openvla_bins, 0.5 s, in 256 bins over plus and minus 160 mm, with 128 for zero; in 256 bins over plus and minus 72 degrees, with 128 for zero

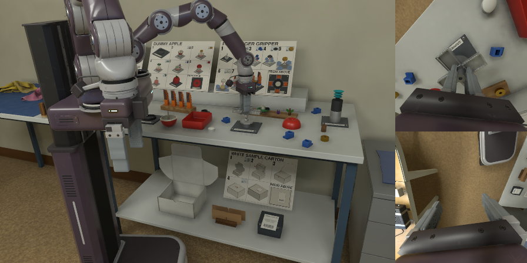R -139 43 623, 5 92 39, 8 -40 91, 94. L 217 -108 1396, 5 92 40, -35 -36 87, 21. Base. Camera 557, -5 -92 -39

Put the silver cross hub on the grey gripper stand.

128 128 128 128 128 128 255 129 137 132 128 128 128 0 128 128 128
